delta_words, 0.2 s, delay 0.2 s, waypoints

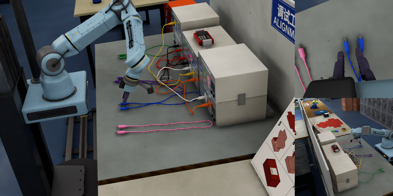R -194 834 1409, -40 92 0, -5 -2 100, 24. Base. Camera 889, -6 51 86, 99 11 0

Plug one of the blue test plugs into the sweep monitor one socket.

R left 4 down 23 near 2 tipaway 0 B500500500
